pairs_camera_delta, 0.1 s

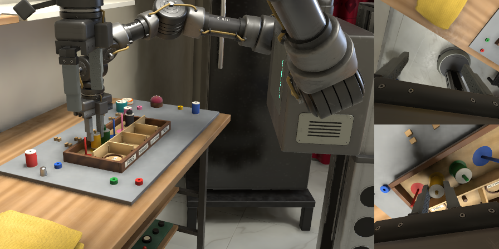R -276 32 1238, -2 93 36, 59 -28 76, 29. L -166 -53 680, -2 93 36, 8 -36 93, 110. Camera 549, 2 -93 -36

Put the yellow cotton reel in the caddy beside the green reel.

R: position x=+0 y=+10 z=+4 rotation rx=+0.1 ry=+0.0 rz=+0.1 grip=-29 | L: position x=+0 y=+0 z=+0
